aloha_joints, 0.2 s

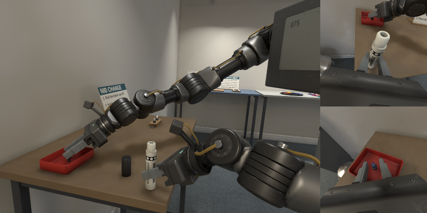R joints 54 2 -52 41 -10 -29 -131, 824 -62 37, 80 22 -56, 26 -96 0, 32. L joints 14 15 -22 105 -35 -42 -146, 578 81 43, 69 -53 -49, -61 -80 0, 24. Torso joints 741. Base. Camera 610 534 300, -11 -98 -19, -99 10 3
[0.249, 0.264, -0.378, 1.839, -0.619, -0.739, -2.547, 0.22, 0.951, 0.036, -0.907, 0.723, -0.170, -0.507, -2.287, 0.29, 0.741, 0.000, 0.000, 0.000]

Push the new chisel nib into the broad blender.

[0.249, 0.264, -0.377, 1.839, -0.619, -0.739, -2.546, 0.00, 0.949, 0.038, -0.906, 0.732, -0.172, -0.513, -2.286, 0.30, 0.741, 0.000, 0.000, 0.000]
